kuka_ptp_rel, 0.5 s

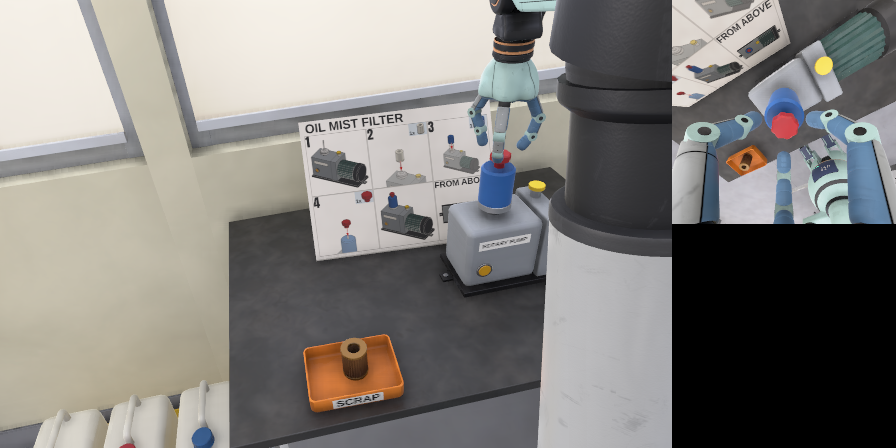R joints 13 21 70 3 78 145, 527 -120 1024, 0 0 -100, -93 -37 0, 58, tips 0 -37 146, 32 18 146, -32 18 146. Torso joints 164. Base. Camera -129 333 1408, 80 -18 -57, -28 -96 -8

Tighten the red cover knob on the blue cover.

PTP_REL {A1 0.55, A2 -11.04, A3 7.76, A4 0.53, A5 -7.95, A6 -9.70}
GRIP(58.1)
